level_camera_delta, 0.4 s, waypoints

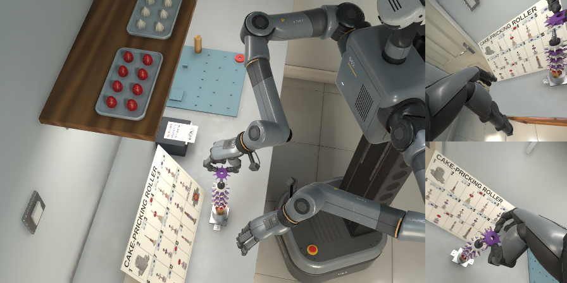R 41 1356 804, -2 100 -6, -97 0 23, 14, tips 17 25 108, 26 66 109, 6 45 65, -13 42 58. L 151 1388 600, -1 100 -1, 96 1 28, 96, tips 17 13 122, 29 -106 123, 6 -107 125, -18 -107 121. Base. Camera 2437, 1 83 56, 100 -1 0

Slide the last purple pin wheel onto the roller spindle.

R500516489498510500486t501503498i500495498m500500500r500499501 L500500500
